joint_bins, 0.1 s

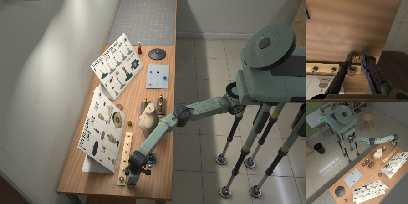R joints -21 99 -95 40 -91 87 -123, 803 461 25, 21 1 -98, -6 100 0, 24. Torso joints 568. Base. Camera 614 1053 1360, 6 -66 -75, -100 -7 -2

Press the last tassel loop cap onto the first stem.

128 128 128 128 128 128 128 52 128 128 128 128
